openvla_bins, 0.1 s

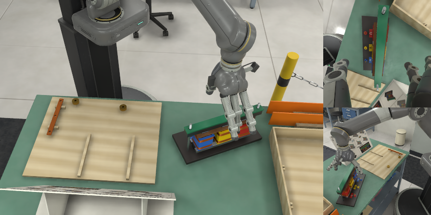R 197 1 1084, 1 68 73, 37 68 -64, 152, tips 0 -92 176, 30 124 157, 0 90 178, -30 124 157. Base. Camera 1795, 1 -66 -75

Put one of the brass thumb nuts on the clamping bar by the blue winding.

114 122 131 128 119 119 225 128 130 128 128 128 128 128 126 128 128 128 128 128 128 128
